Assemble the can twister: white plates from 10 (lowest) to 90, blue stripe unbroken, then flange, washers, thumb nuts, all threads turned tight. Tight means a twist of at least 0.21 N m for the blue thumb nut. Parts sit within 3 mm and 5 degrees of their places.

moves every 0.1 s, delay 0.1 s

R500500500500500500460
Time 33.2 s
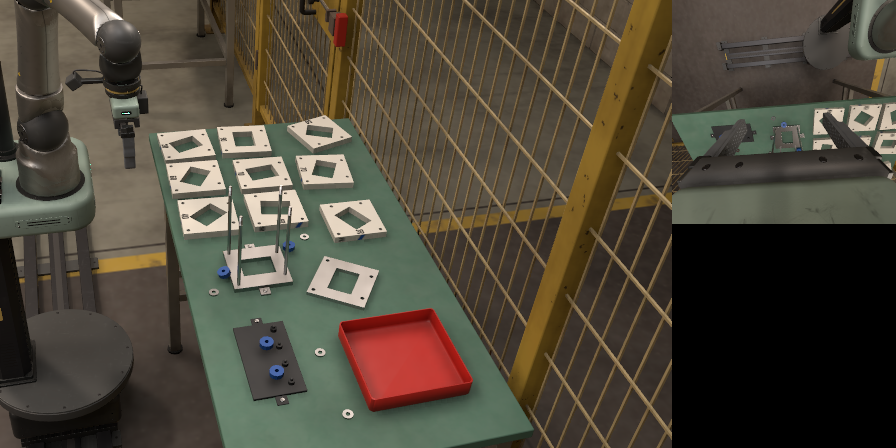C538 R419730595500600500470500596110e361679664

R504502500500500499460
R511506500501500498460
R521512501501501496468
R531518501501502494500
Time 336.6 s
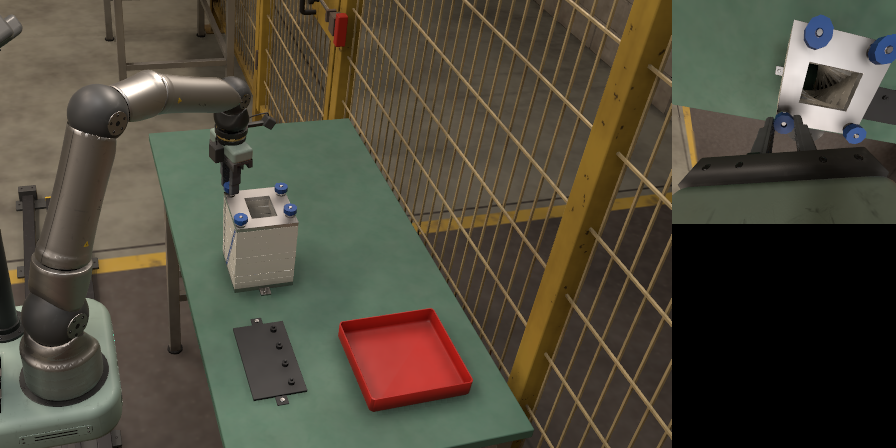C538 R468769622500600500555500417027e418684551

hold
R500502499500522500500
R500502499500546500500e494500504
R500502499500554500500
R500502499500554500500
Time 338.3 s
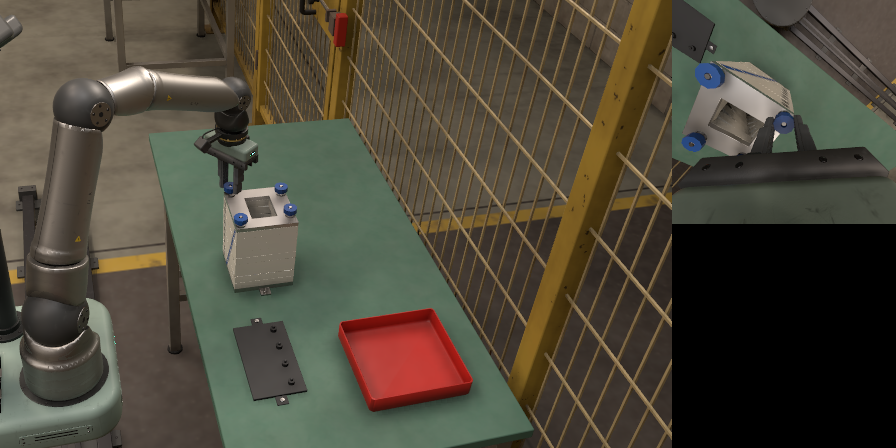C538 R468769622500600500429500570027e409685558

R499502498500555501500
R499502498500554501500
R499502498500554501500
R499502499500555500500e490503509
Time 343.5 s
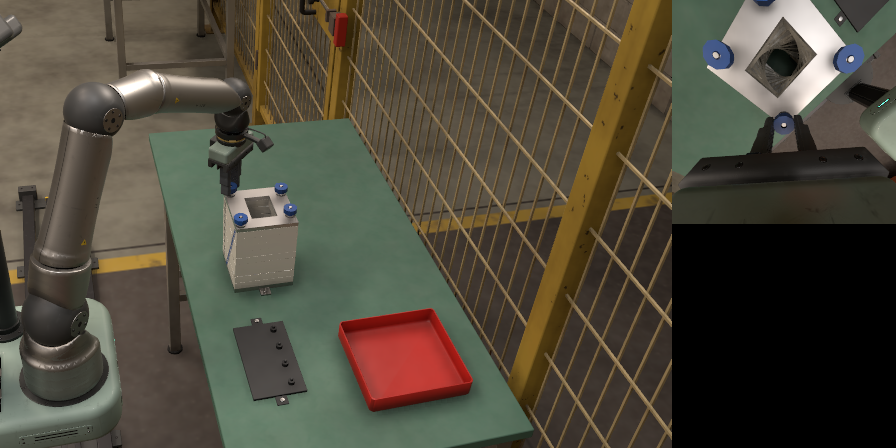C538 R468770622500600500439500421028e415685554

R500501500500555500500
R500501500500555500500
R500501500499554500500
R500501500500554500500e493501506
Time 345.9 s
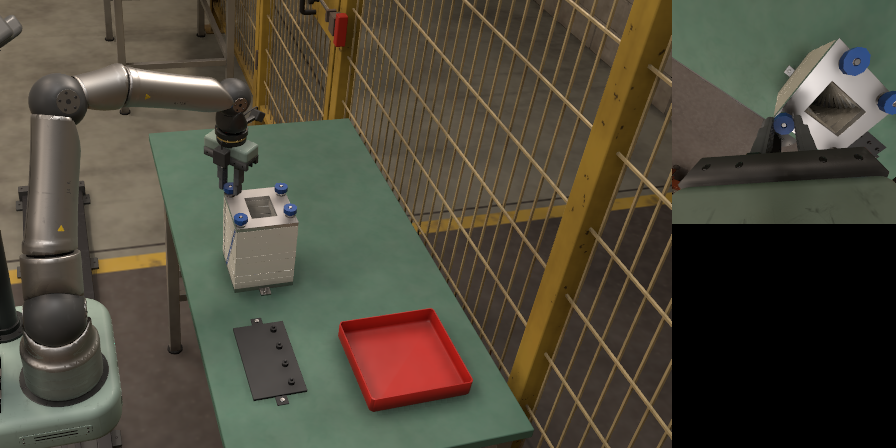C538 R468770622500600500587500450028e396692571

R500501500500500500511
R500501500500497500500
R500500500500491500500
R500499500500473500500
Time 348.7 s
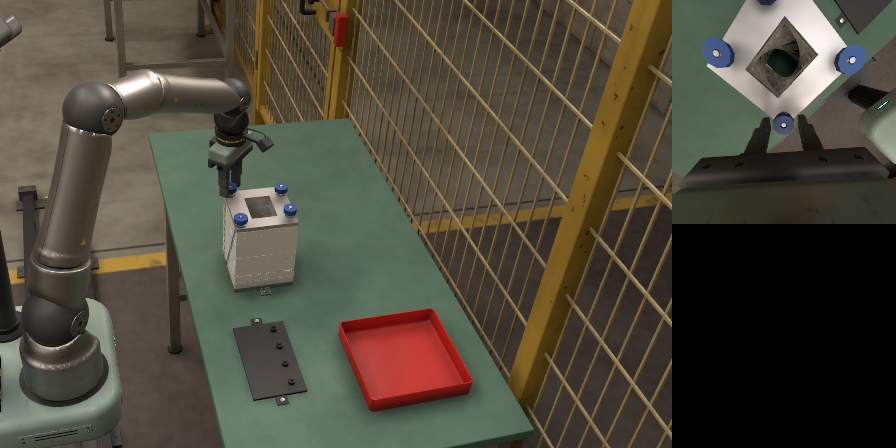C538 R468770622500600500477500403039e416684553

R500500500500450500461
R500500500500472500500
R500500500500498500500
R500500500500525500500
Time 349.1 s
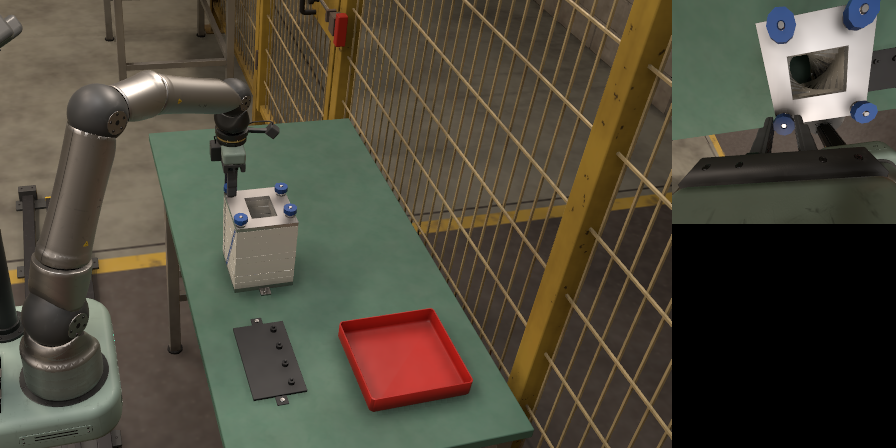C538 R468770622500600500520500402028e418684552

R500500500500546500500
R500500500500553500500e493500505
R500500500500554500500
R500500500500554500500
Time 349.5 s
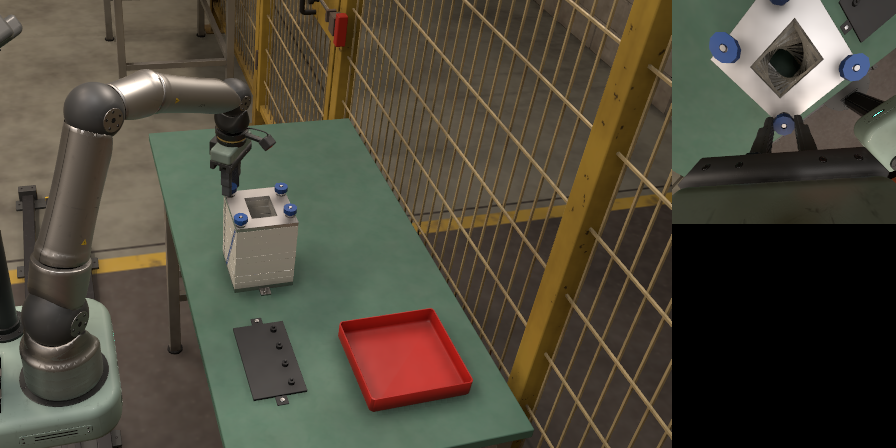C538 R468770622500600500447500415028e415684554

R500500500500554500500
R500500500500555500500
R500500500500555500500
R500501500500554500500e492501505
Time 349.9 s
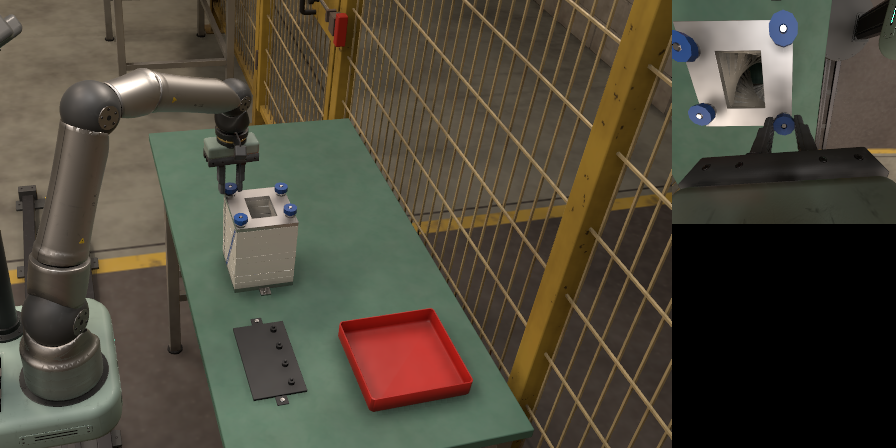C538 R468770622500600500401500483028e414685555

R500501500500554500500
R500501500500554500500
R500501500500554500500
R500501500500555500500
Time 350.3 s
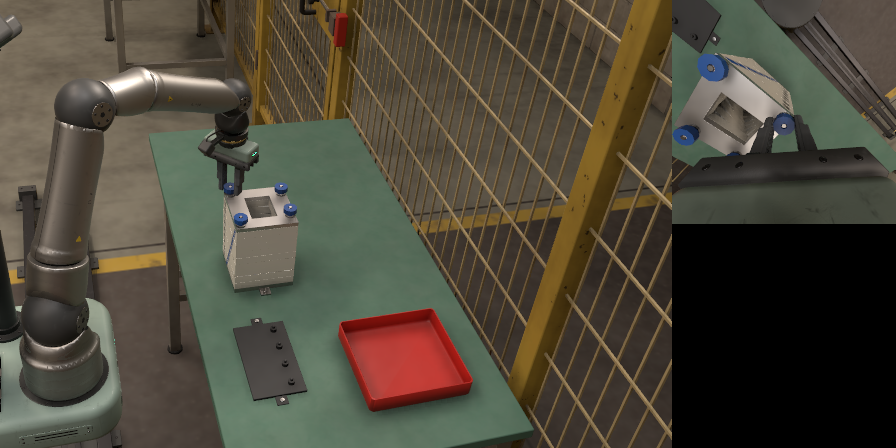C538 R468770622500600500421500562028e411685557

R500501500500554500500e492502507
R500501500500554500500
R500501500500554500500
R500501500500554500500
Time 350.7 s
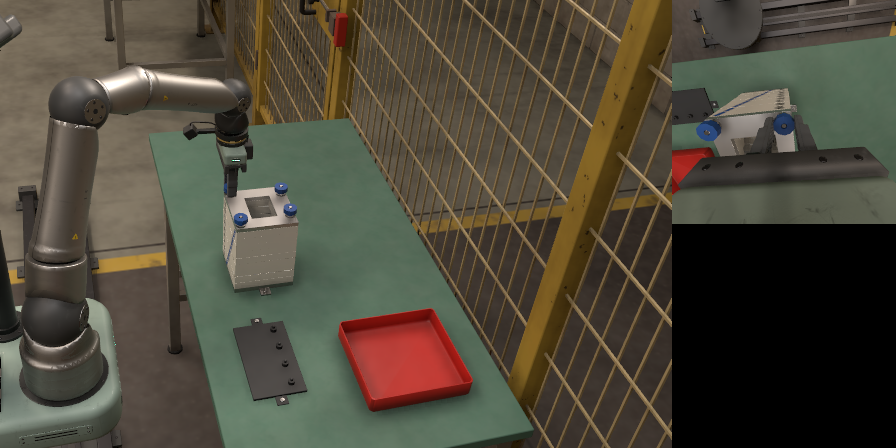C538 R468770622500600500493500600028e408686560

R500501500500554500500
R500501500500554500500e490504509
R500501500500555500500
R500501500500555500500
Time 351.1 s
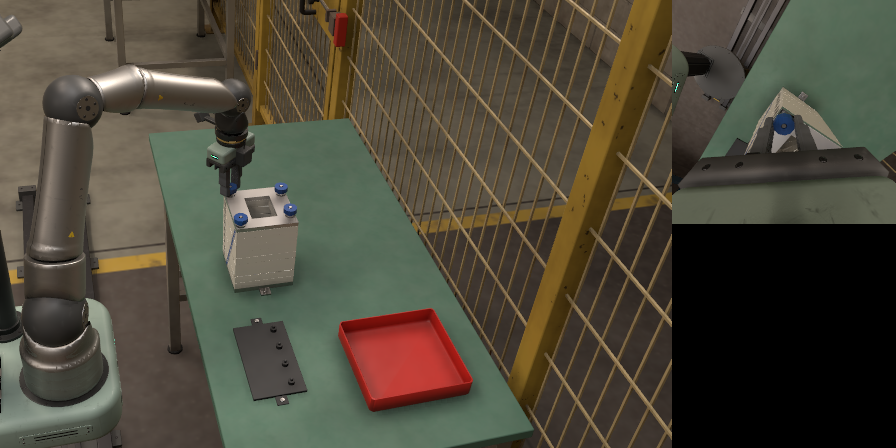C538 R468770622500600500570500572028e404687563

R500501500500554500500
R500501500500554500500e489506512
R500501500500554500500
R500501500500554500500
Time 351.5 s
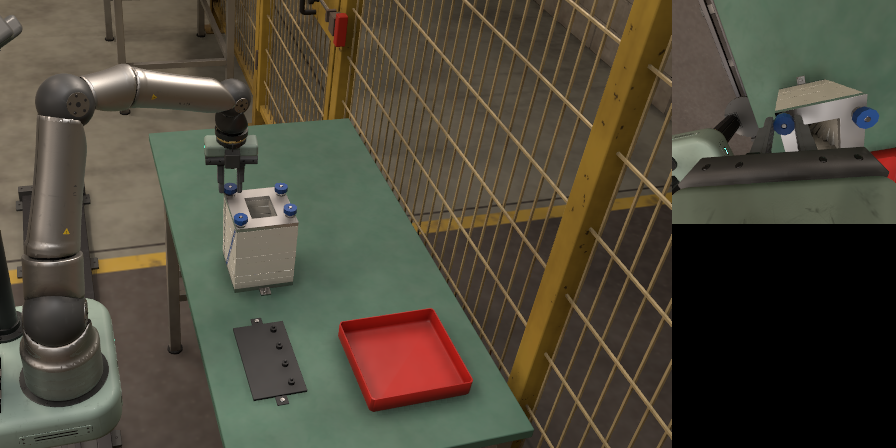C538 R468770622500600500600500496028e399690568

R500501500500551500500
R500501500500531500500
R500501500500510501500
hold
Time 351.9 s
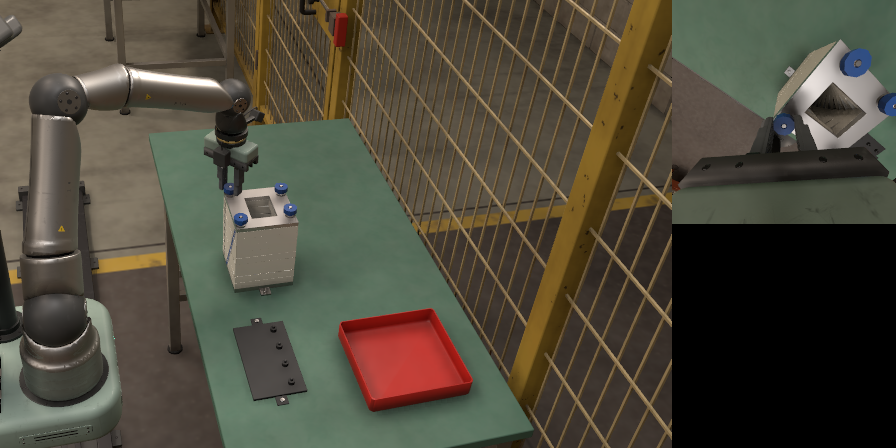C538 R468770622500600500587500450028e396692571

R500501500500500500500
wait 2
R500500500500497500511
R500500500500491500500
R500500500500474500500e504497495
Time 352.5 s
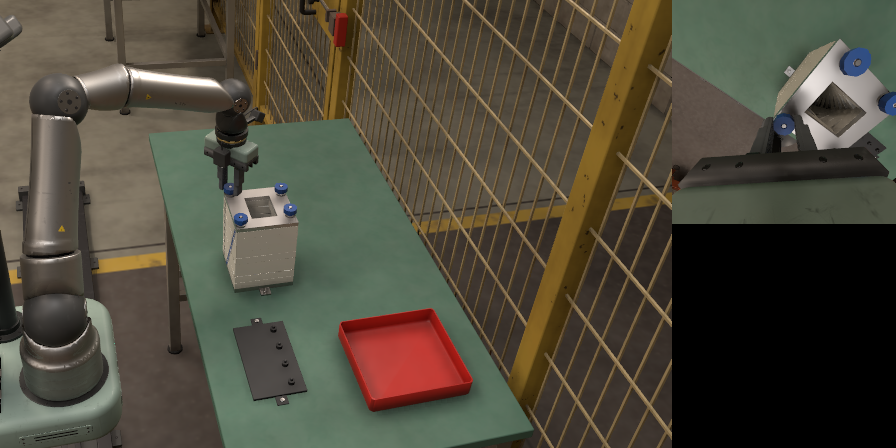C538 R468770622500600500588500453039e396691571

R500500499500457500500
R500500500500449500500
R500500500500448500500
R500500500500448500500
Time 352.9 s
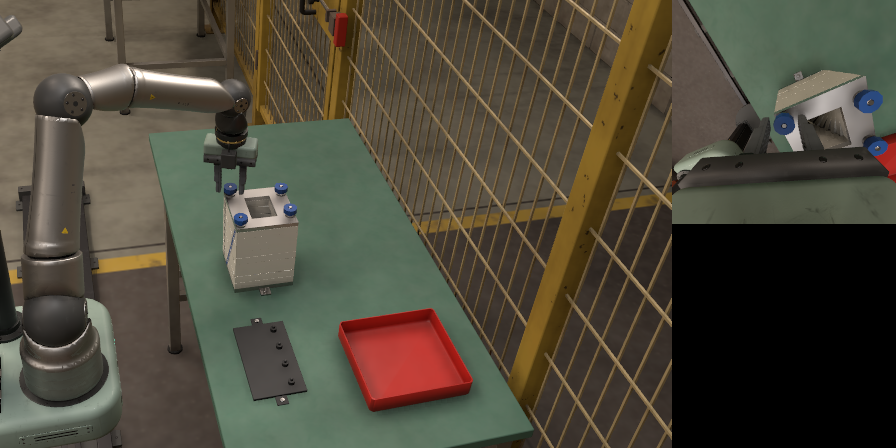C538 R468770622500600500599500516039e401689566

R500500500500448500500
R500500500500449500500e508497493
R500499500500449500500
R500500500500448500500
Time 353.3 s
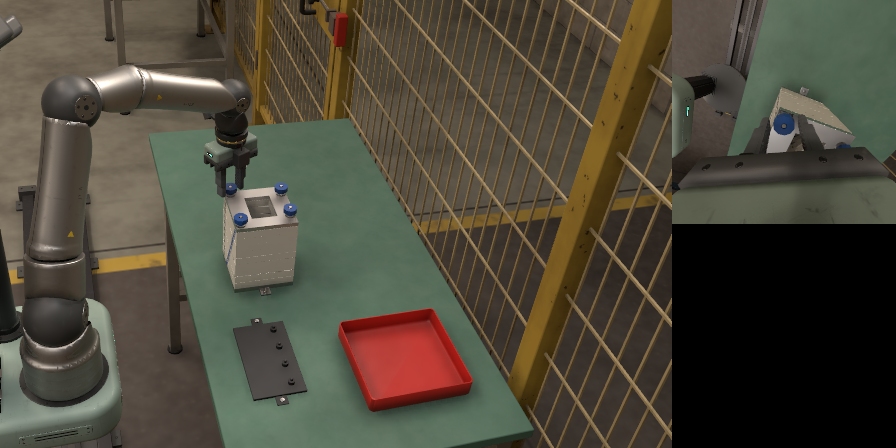C538 R468770622500600500557500582039e405687562

R500500500500448501500
R500500500500449501500
R500500500500449500500
R500500500500448500500e504498496
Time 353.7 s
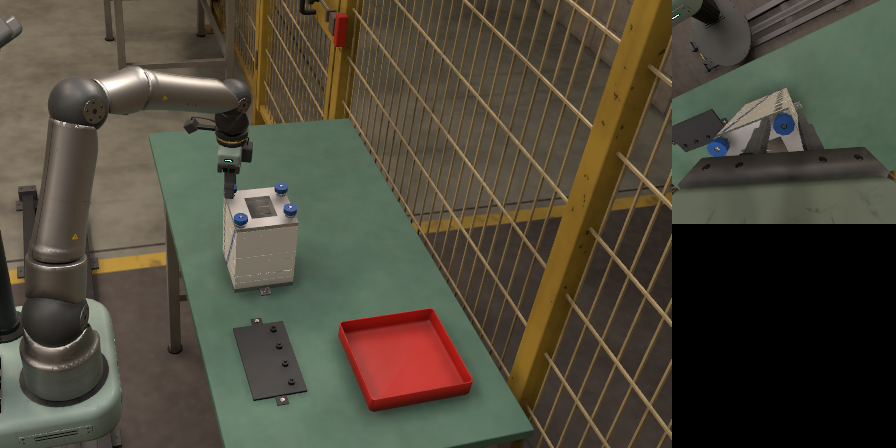C538 R468770622500600500481500598039e409686559

R500500500500448500500
R500500500500449500500
R500500500500449500500
R500500500500448500500
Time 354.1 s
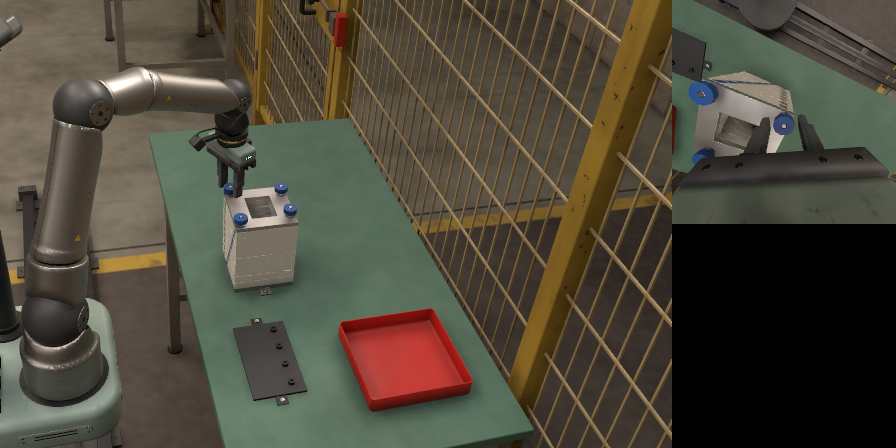C538 R468770622500600500416500555039e411685557

R500500500500448500500
R500500500500448500500
R500500500500448500500e502500498
R500500500500449500500
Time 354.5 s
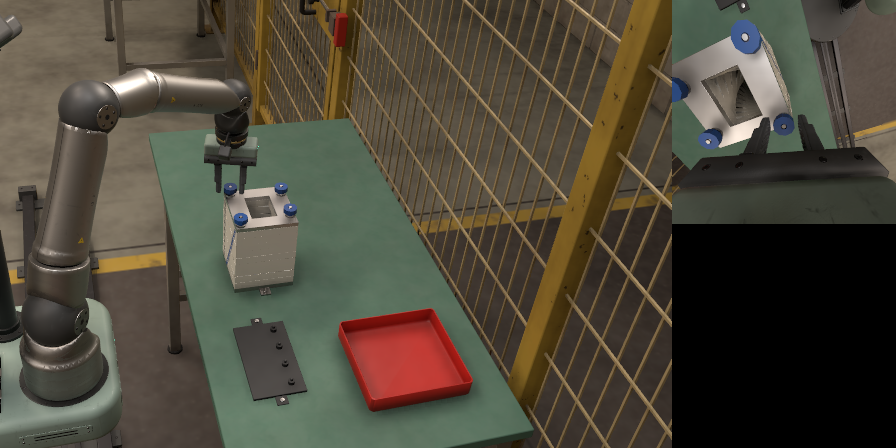C538 R468770622500600500403500478039e414685555

R499500501500449500500
R501500500500448500500
R500500500500448500500
R500500500501448500500
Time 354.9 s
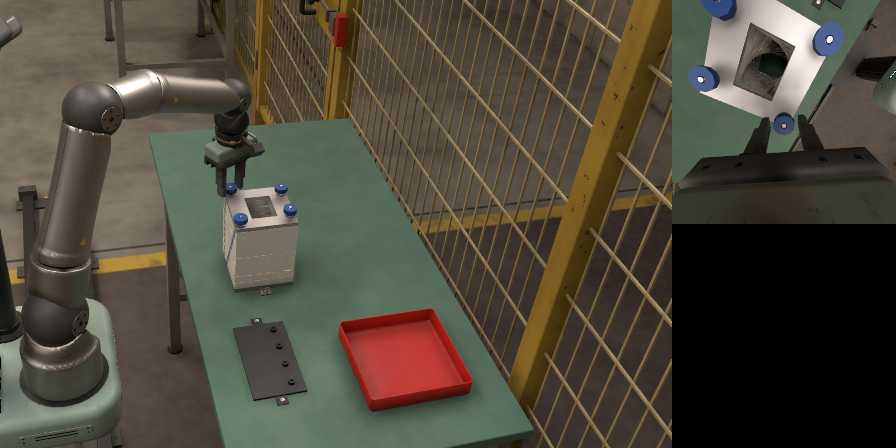C538 R468770622500600500448500415039e416685553

R500500500501452500500
R500500500500471500500
R500500500499490500500
hold
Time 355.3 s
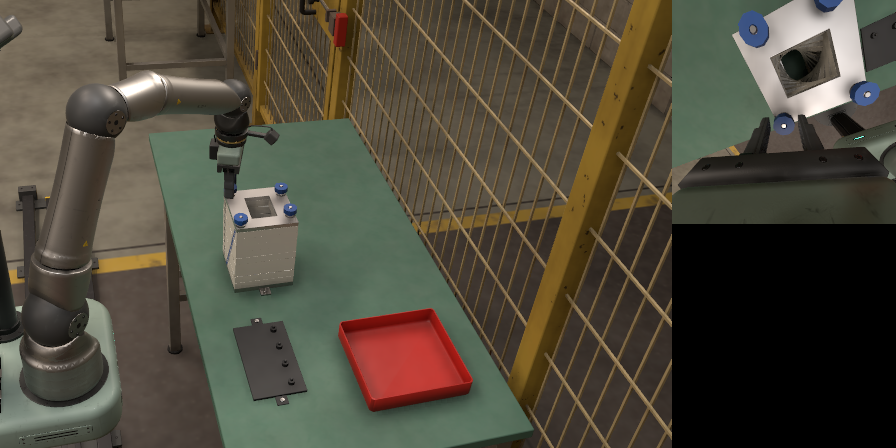C538 R468770622500600500502500400039e417685552

R500500500500501500461
hold
hold
hold
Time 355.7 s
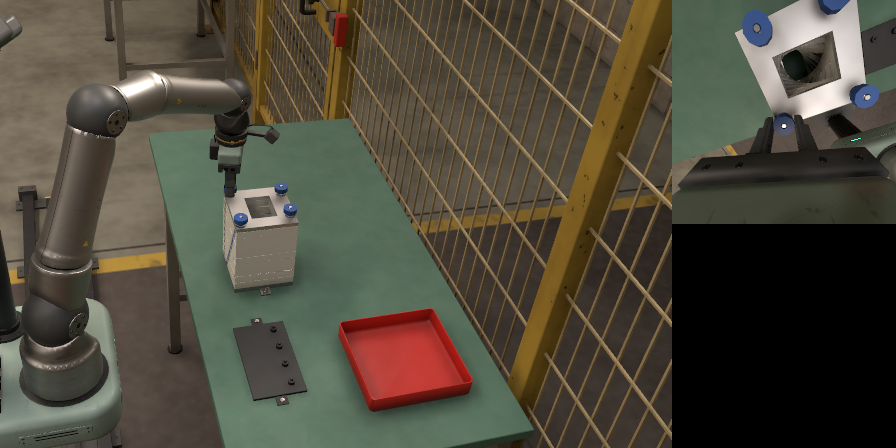C538 R468770622500600500501500400029e417685552

R500500500500504500500
R500500500500523500500
R500501500500543500500e494500504
R500501500500552500500
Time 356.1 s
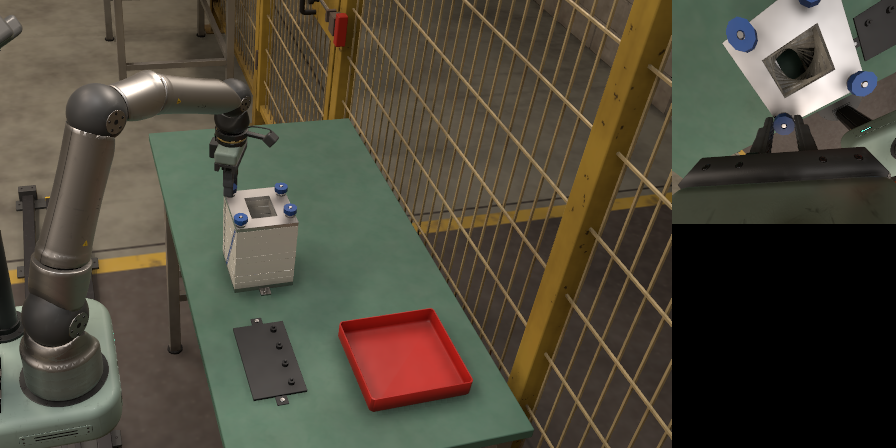C538 R468770622500600500467500406029e416685553

R500501500500554500500
R500501500500554500500
R500501500500554500500
R500501500500554500500e493501505
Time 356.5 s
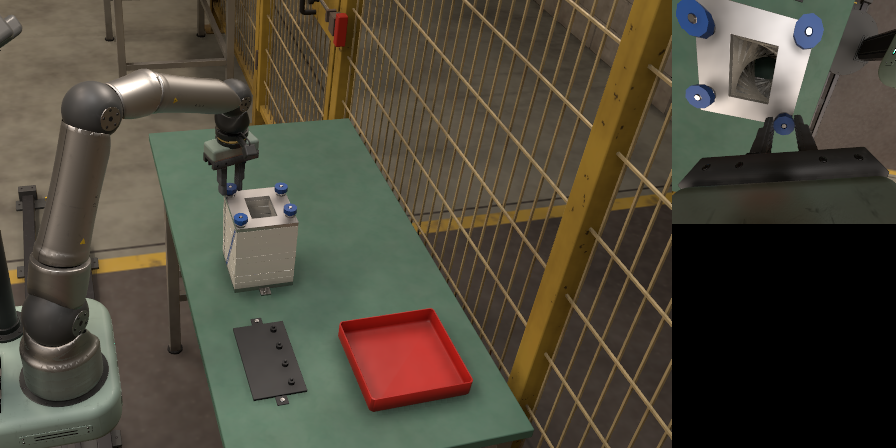C538 R468770622500600500408500461029e414685555

R500501500500554500500
R500501500500554500500
R500501500500554500500
R500501500500554500500
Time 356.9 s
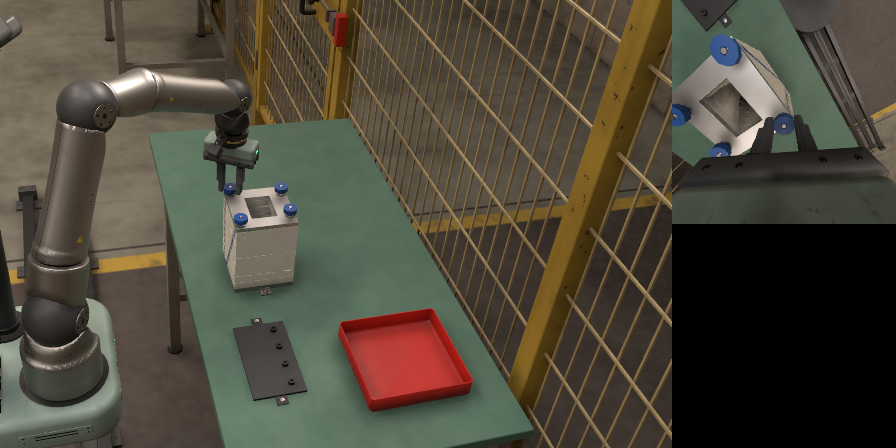C538 R468770622500600500409500542029e412685557

R500501500500554500500e492501506
R500501500500554500500
R500501500500554500500
R500501500500554500500
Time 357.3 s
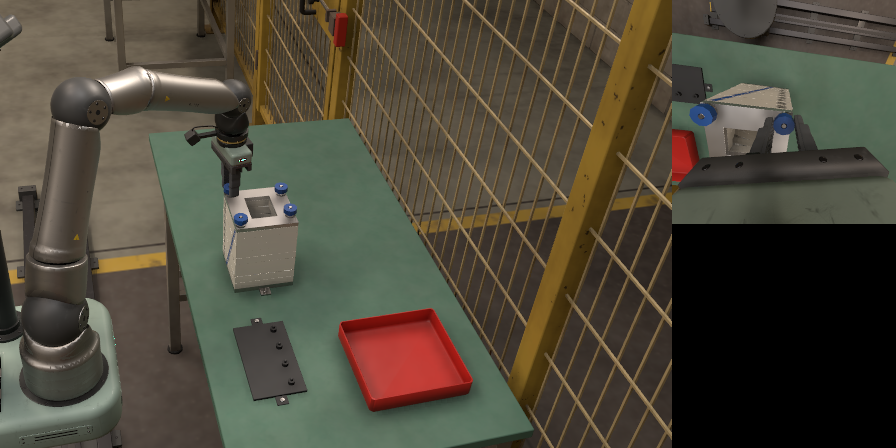C538 R468770622500600500470500595029e409686559

R500501500500554500500
R500501500500554500500e491503509
R500501500500554500500
R500501500500554500500
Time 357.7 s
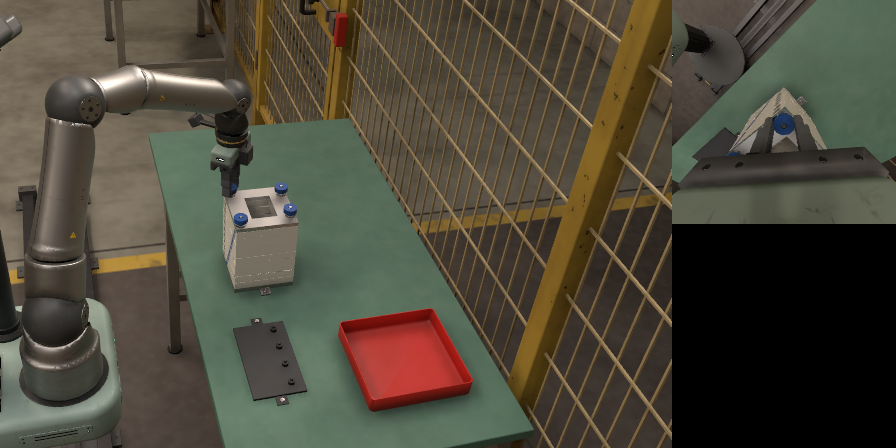C538 R468770622500600500550500586029e405687562

R500501500500554500500
R500501500500554500500e489506511
R500501500500554501500
R500501500500554501500
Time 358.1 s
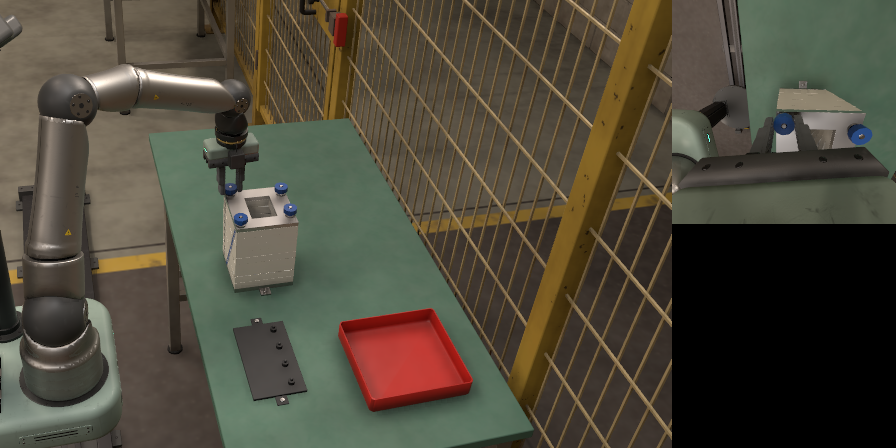C538 R468770622500600500598500521029e401689566

R500501500500554500500
R500501500499554500500
R500501500500550501500e487510516
R500501500500530500500
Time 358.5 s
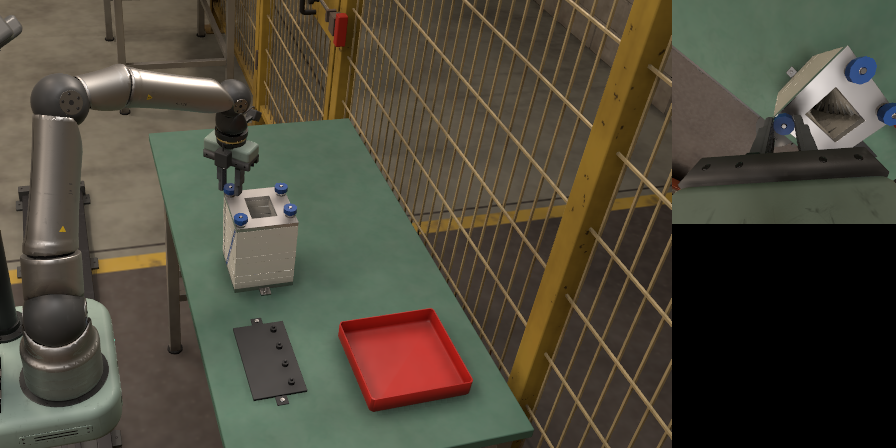C538 R468770622500600500582500443029e395692572

R500501500500510500500
hold
hold
R500501500500497500510
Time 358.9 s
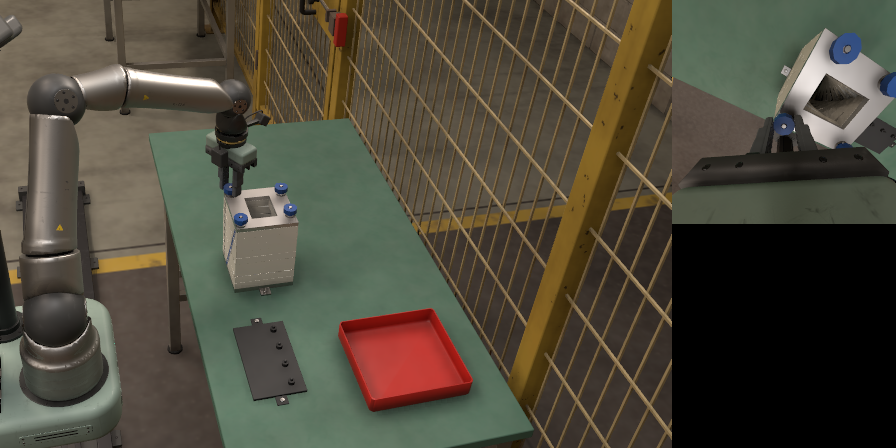C538 R468770622500600500577500436029e394693573

R500500500500491500500
R500500500500473500500
R500500500500456500500
R500500499500450500500
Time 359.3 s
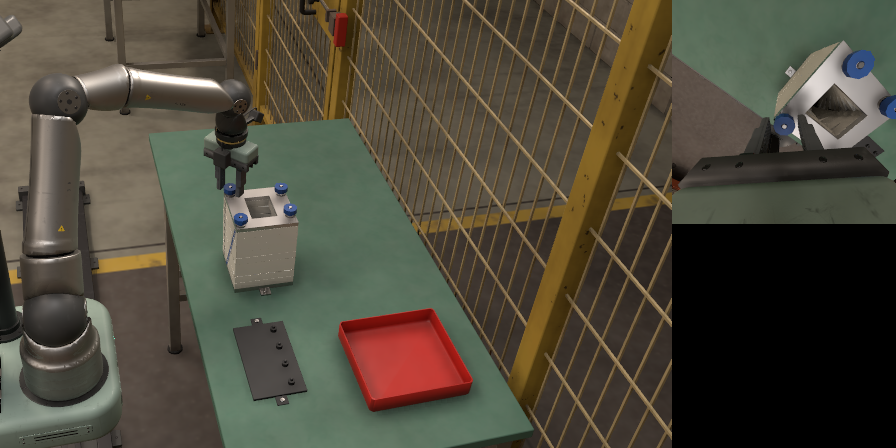C538 R468771622500600500596500470039e397691570

R500499500500448500500
R500499500500448500500
R500500500500449500500
R500500500500449500500
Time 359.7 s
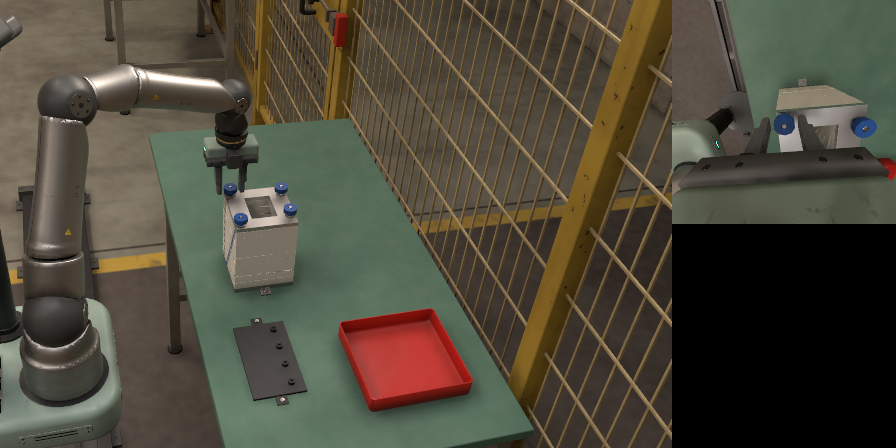C538 R468771622500600500588500548039e403688564

R500500500500448500500e507497494
R500500500500448500500
R500500500500448500500
R501500500500449500500
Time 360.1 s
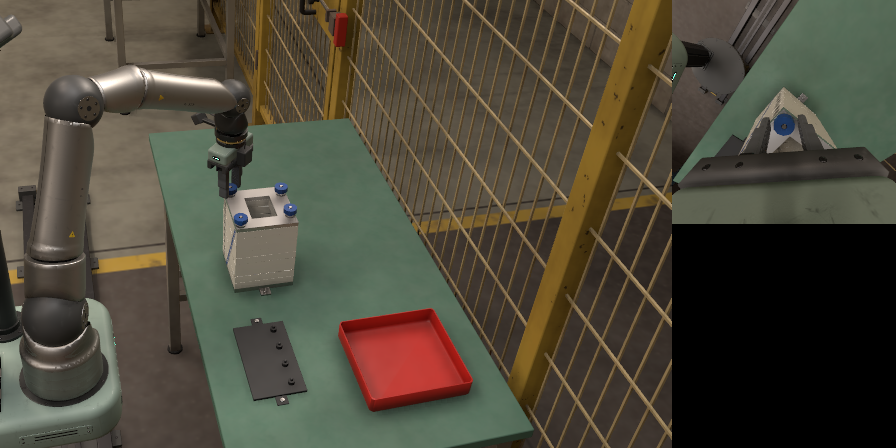C538 R468771622500600500527500596039e406686561

R500500500500449500500
R500500500500448500500
R500500500500448500500
R500500500500448500500e504499497
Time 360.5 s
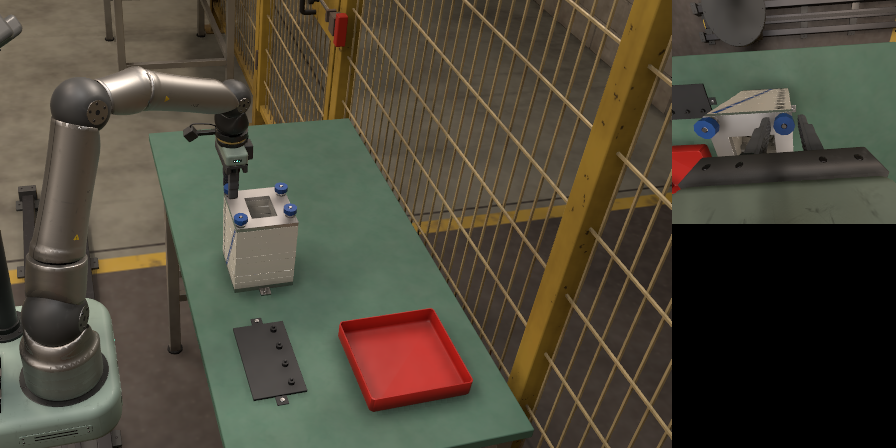C538 R468771622500600500450500586039e410685558

R500500500500448500500
R499500500500449500500
R500500500500449500500
R500500500500448500500
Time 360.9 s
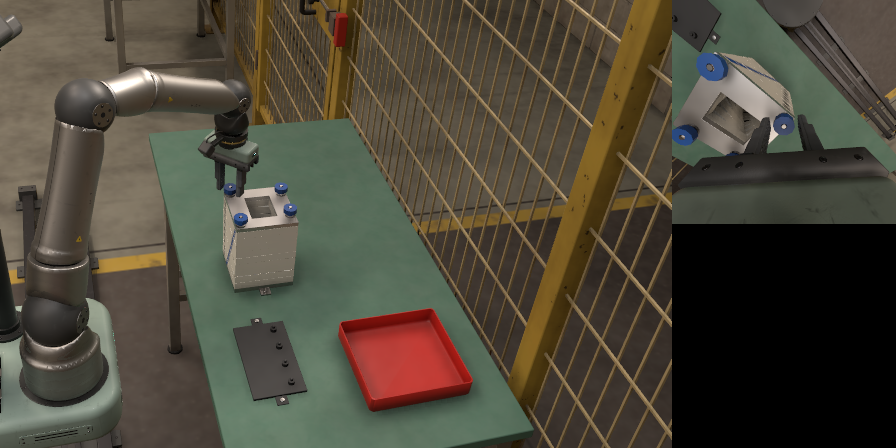C538 R468771622500600500403500524039e412685556

R500500500500448500500
R500500500500449500500
R500500500500448500500
R500500500500448500500e502500498
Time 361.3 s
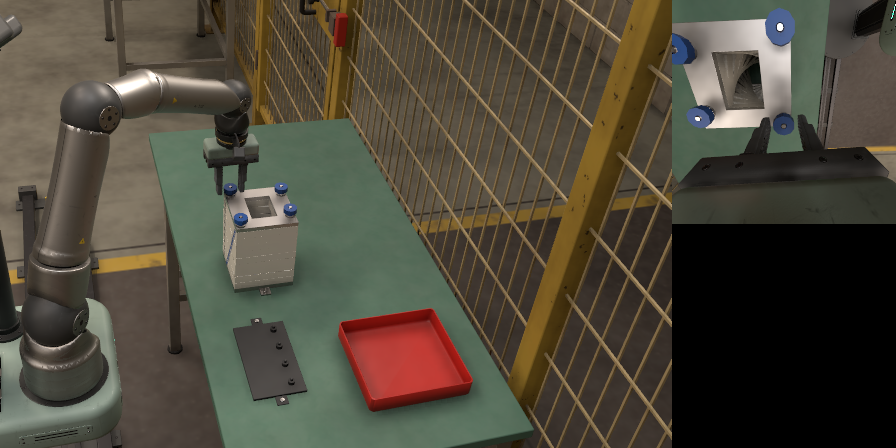C538 R468771622500600500415500447039e415685554

R500500500500449500500
R500500500500448500500
R501500500500452500500
R500500500500471500500
